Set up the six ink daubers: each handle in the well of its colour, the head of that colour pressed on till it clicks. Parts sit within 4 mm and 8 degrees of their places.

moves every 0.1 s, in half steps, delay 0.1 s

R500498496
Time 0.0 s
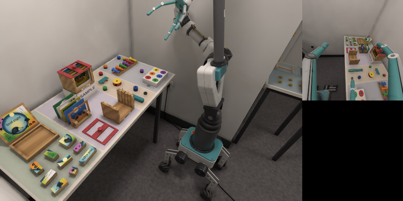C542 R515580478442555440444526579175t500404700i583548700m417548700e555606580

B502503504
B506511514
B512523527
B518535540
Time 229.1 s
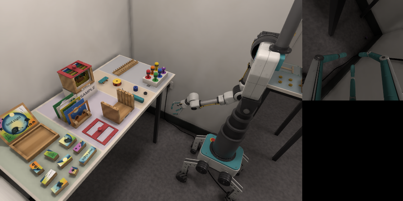C542 R564807551457585530515474595046t500470699i526515699m475515699e663697494

R501554498501500498500e501556503
R501554498e501556503
R501554498e499556502
R501552498e502556501
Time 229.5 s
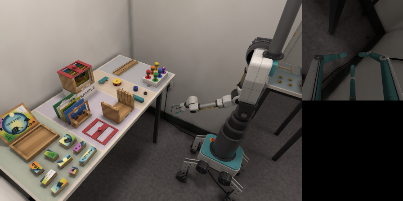C542 R564815551458585530515474595046t500470699i526515699m475515699e663704494

R503554499e504556502
R501554498e503556504
R501556498e501556503
R501554498e501556503
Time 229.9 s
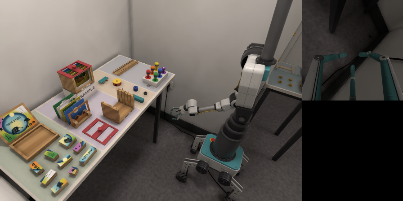C542 R564825551458586530515474595046t500470699i526515699m475515699e663716494

R501554498e499556502
R500552500e499556502
R500554500e499556502
R500552500e501556503
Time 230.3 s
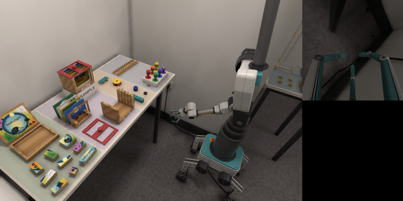C542 R564834551458586530515474595046t500470699i526515699m475515699e663725494

R500552500e501556503
R500550500e501556503
R497548501e503554504
R497540501501500503500e504554505
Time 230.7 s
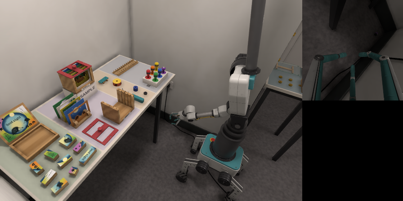C542 R564843551458586530515474595046t500470699i526515699m475515699e664734494

R497534501e504546505
R497524501e503536504
R495514502e498524504
R496506503502500501500
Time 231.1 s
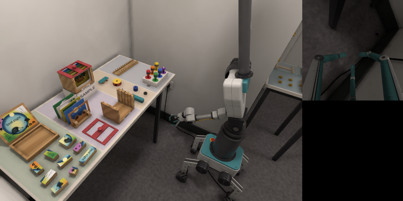C542 R563847552457585530516474595046t500470699i526515699m475515699e664739495

R497502501
hold
hold
hold
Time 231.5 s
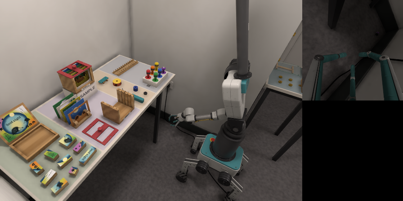C542 R563848552457585531516473595046t500470699i526515699m475515699e664741494

hold
R504502497
R506516496e500512504
R510534494499500497500e500526504
R510554494e496542503
R507568495e491550500
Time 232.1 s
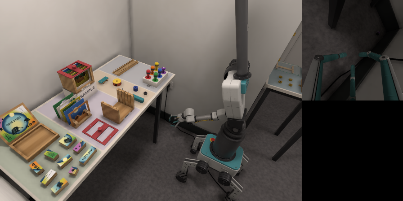C542 R564852551457585531515474595046t500470699i526515699m475515699e664744494

R505566496e491552500
R504560497500500500500e493552501
R501554498e495550502
R500550500e495550502
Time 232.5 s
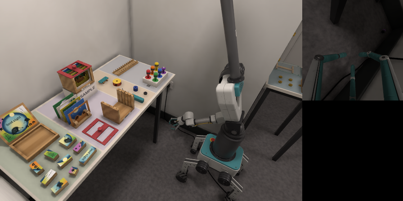C542 R565863551458586530515474595046t500470699i526515699m475515699e663752494

R496548503e494550504
R494544504e494550504
R491536504501500503500e500548504
R488518505e500538504
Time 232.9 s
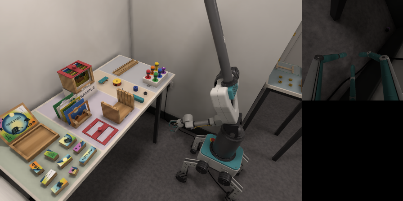C542 R564871551458586530515474595046t500470699i526515699m475515699e662760495

Re500522504
R494496504
R499498502502500501500
R501500498
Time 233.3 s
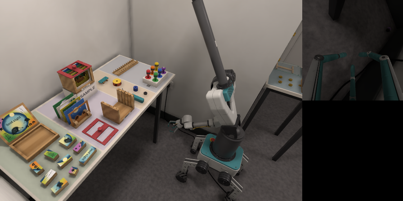C542 R563872552457585530516474595046t500470699i526515699m475515699e663763495

hold
hold
R492500512500500496500
R478500529498500490500
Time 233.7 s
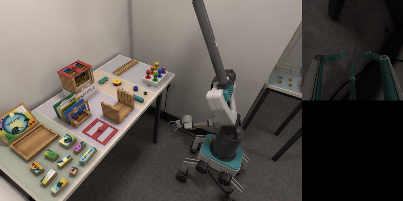C542 R563872552457585531516473595046t500470699i526515699m475515699e662763495

R460500551498500483500
R448504566496502478500
R436506577494502472500e401522588
R426508579493502470500e379518591
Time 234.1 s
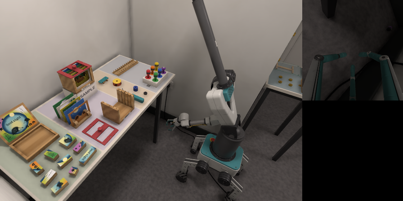C542 R557873560465589530514473595046t500470699i526515699m475515699e652766504

R424510578493502470500e365512588
R425512572495502470500e355502576
R431512559495502475500e362494562
R440510548496502478500e372488551
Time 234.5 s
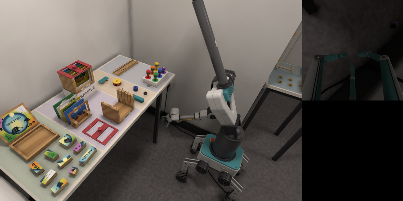C542 R546876572480594527510474596046t500470699i526515699m475515699e631767517

R453508534496502482500
R465506525497502487500
R479502514
hold
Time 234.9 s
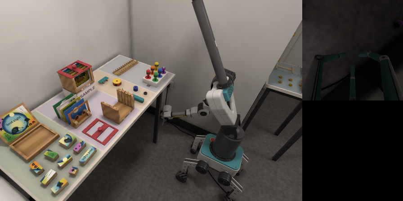C542 R538878578490596525509475597046t500470699i526515699m475515699e617765522

hold
hold
hold
B503499500
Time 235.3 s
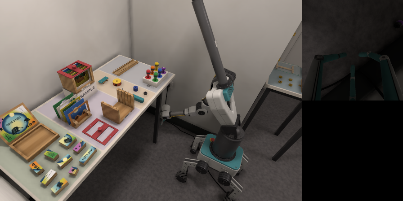C542 R538878578490596525509475597046t500470699i526515699m475515699e616765522

B511497501
B523494502
R500498500 B536492504
B547490505
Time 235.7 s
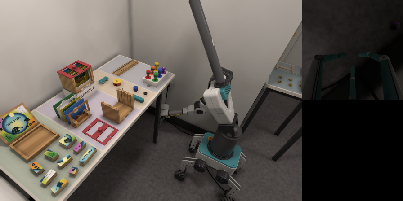C542 R531878583490596525508475597046t500470699i526515699m475515699e609765528

B556488506
B561486506
B565486506
B565486506
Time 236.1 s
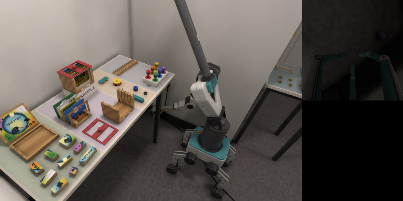C542 R509878598490596525507476597046t500470699i526515699m475515699e589765544

B564486507
B559487506
B552489505
B542491504
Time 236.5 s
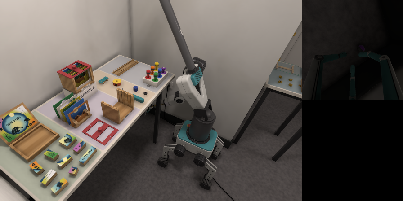C542 R488878613489596525505476597046t500470699i526515699m475515699e568765560

B531493504
B519496502
hold
hold
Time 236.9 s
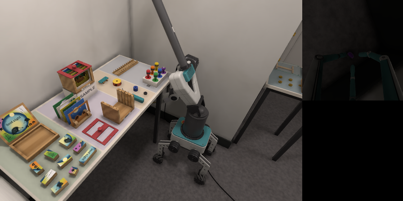C542 R480878618489596525504476597046t500470699i526515699m475515699e561765566

hold
hold
hold
hold
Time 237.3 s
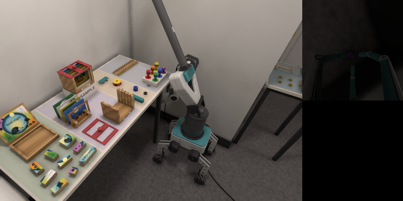C542 R480878618489596525504475597046t500470699i526515699m475515699e561765566

R501500503500494500500
R499504506500488500500
R498512508497484501500
R497516510497482501500
R498522508497482501500
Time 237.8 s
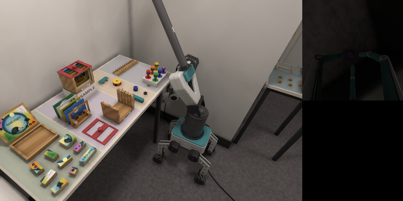C542 R480879619488596524499476597046t500470699i526515699m475515699e560765568

R500528509499484502500
R499530506
R501532503
R500528500500498500500
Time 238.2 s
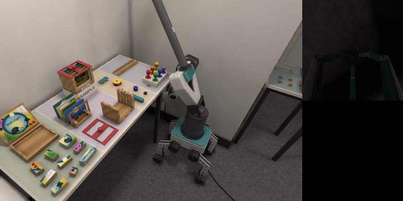C542 R479884620485596522491477597046t500470699i526515699m475515699e557764570

R500524500
R500518500
R501512498
hold
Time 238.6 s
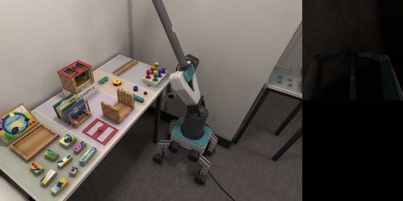C542 R479889620485597521491477597046t500470699i526515699m475515699e553762570

hold
hold
hold
Rt500504500i496498500m504497500
hold
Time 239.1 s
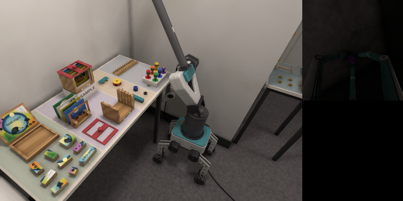C542 R479890620485597521490477597046t500471699i526515699m475515699e553762570

Rt500504500i497498500m504497500
Rt500504500i497498500m504498500
Rt500504500i497498500m504498500
Rt500504500i497498500m504498500
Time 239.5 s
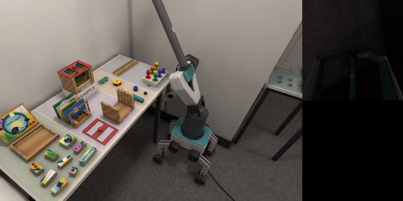C542 R479890620485597521490477597034t500477699i520512699m480512700e553762570

Rt500499500i497498500m499500500
Ri497498500
Ri497498500
Ri497498500
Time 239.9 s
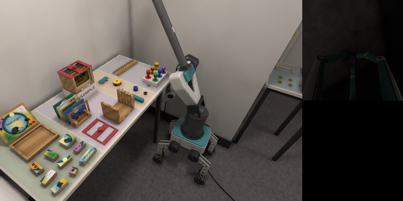C542 R479890620485597521490477597033t500476699i517510699m479512700e553762570

Ri497498501
Ri497498501
Ri496498500
Ri495497500
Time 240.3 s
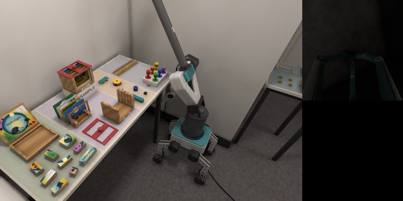C542 R479890620485597521490477597030t500475699i513507700m479512700e553762570

Ri495497500
Ri496497500
Ri495497500
Rt500503500i495497498m505497499
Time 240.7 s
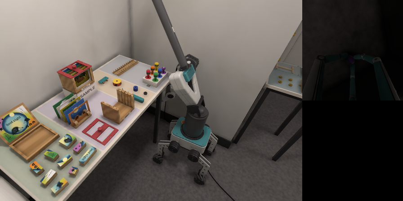C542 R479890620485597521490477597026t500475699i508504700m479512700e553762570

Rt500509498i490494495m512493496
Ri490495495
R500492500t500510497i489494495m513492496
R500486500t500512496i487493494m515491495
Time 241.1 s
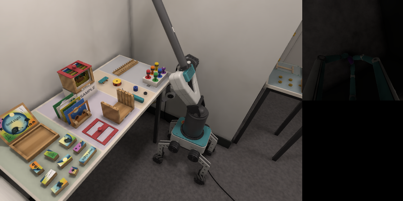C542 R479890620485597521490477597021t500477699i505503699m481511699e553762570

R501476498500502500500t500513496i486492493m516490494
R503464495500508500500
R502454492503512499500
R503448490503516499500i487492494m516489494
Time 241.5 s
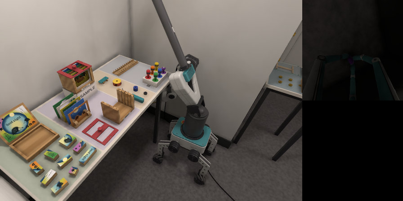C542 R479885620486597522493477597020t500478698i505503698m481512699e557764569

R503452490503518499500
R503458490503518499500
R502472492503516499500
hold
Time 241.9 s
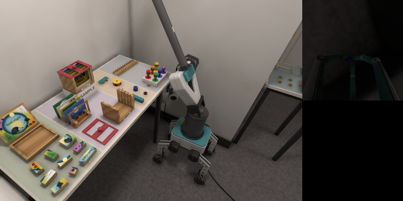C542 R480879618489596524503476597020t500478698i505503698m481512699e560765566

R501492498
hold
hold
hold
R501496498t500504502i501500502m501498501
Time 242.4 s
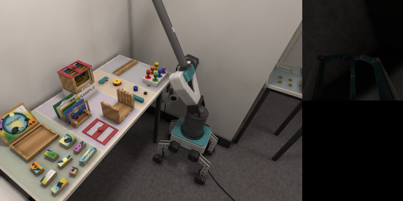C542 R480878618489596525505475597020t500478698i505503698m481512699e560765565

hold
Ri500499502
Rm504497499
Rt500503500i498496499
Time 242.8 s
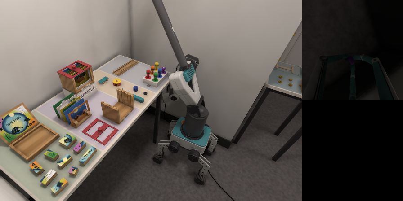C542 R480878618489596525505475597023t500478701i507504701m480513701e561765565

Ri497496497
Rt500504500m503497499
hold
hold
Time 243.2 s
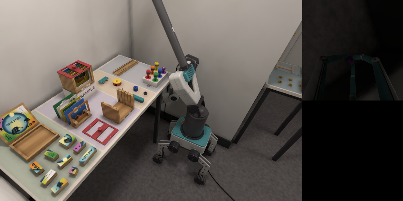C542 R480878618489596525505475597022t500478702i506503700m480513700e561765565

Rt500513497i499501500m511493497
Ri498501500
Ri497500500m510492497
Rt500509497i495497498m509489496
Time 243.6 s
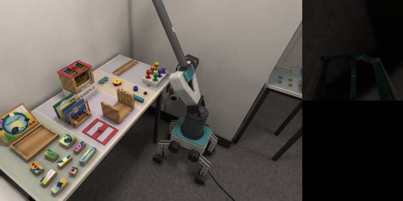C542 R480878618489596525505475597022t500481702i507506701m482515700e561765565

Ri493495497m509488496
Ri492493496
Ri491491496
hold
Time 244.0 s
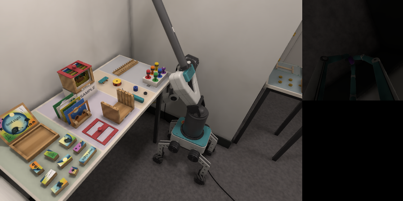C542 R480878618489596525505475597021t500480702i506504700m481513700e560765565

hold
Ri499500500 B497501500
B489503499
B476505497
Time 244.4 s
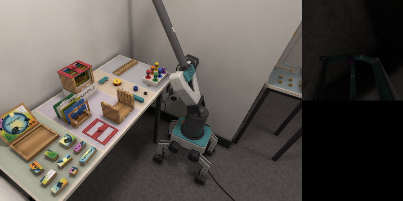C542 R481878617490596525505475597022t500480701i507504700m481513700e562765564

Ri498498498 B464508496
Ri496497497 B453510495
Ri495496497m509489496 B445512494
Ri494495497 B438514493
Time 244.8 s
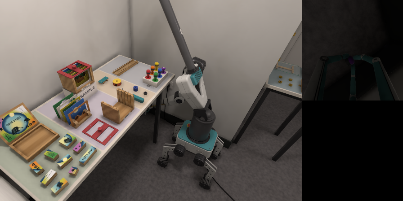C542 R498878607490596525506475597021t500480701i507504699m481513700e577765553

B435515493
B434514493
B437514493
B441513493
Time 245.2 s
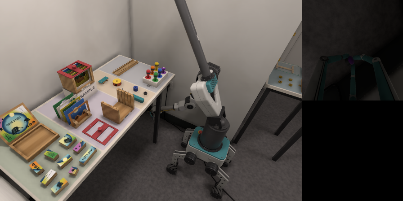C542 R521878591490596526508475597021t500479701i506504699m481513700e600765535

B448511494
B458509496
B469507497
B481504498
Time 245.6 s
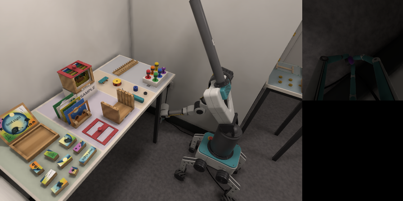C542 R537878580491596526509475596021t500479701i506504699m481513700e615765523

hold
hold
hold
hold
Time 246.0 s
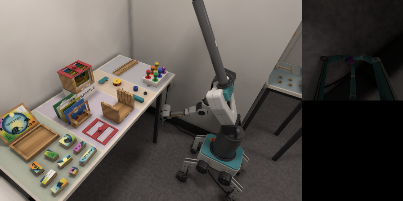C542 R539878579491596526510475596021t500479701i506504699m481513700e617765522

hold
hold
R515490488503498504500
R533484474503496508500
R561474455505494516500
